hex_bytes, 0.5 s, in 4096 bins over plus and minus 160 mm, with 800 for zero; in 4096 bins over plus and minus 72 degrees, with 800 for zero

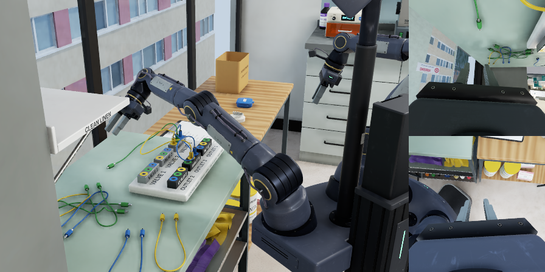R 403 576 1654, -37 93 6, 17 0 99, 30. L -326 645 1536, -54 64 -54, 71 0 -71, 33. Base. Camera 788, 0 40 92, 100 1 0

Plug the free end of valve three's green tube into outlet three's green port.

800800800800800800B968C67FA8E6800800800B33800800800
